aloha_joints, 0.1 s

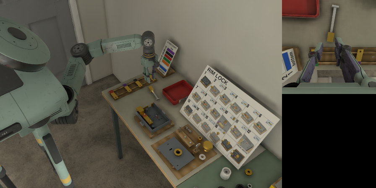R joints -51 97 80 90 77 97 55, 766 29 87, -2 -12 -99, -99 11 1, 30. Torso joints 546. Base. Camera 21 -814 1106, 43 55 -72, 77 -63 -1
[-0.892, 1.687, 1.390, 1.563, 1.349, 1.694, 0.968, 0.25, 0.546, 0.000, 0.000, 0.000]

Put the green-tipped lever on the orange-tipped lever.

[-0.859, 1.683, 1.413, 1.393, 1.385, 1.699, 1.109, 0.25, 0.546, 0.000, 0.000, 0.000]
